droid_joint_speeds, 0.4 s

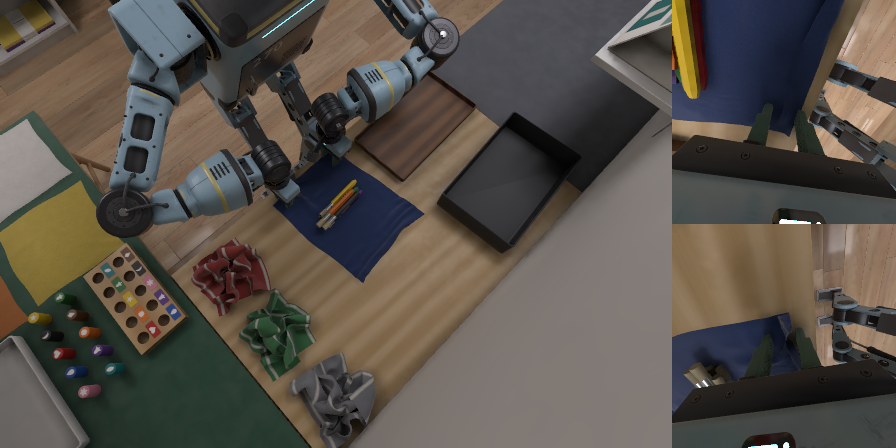R joints 91 59 -94 136 -117 82 -13, 323 -232 15, 1 0 -100, -100 -3 -1, 32. L joints 96 5 -97 108 70 -87 17, 321 -53 18, -1 -1 -100, -100 -4 1, 32. Torso joints 426. Base. Camera 721 -421 1004, -23 23 -94, 70 71 0

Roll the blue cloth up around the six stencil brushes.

[-0.02, -0.01, -0.01, -0.02, -0.02, -0.02, 0.00, 0.71, -0.02, -0.01, -0.02, -0.02, -0.03, 0.02, -0.01, 0.71, 0.000, 0.000, 0.000, 0.000]
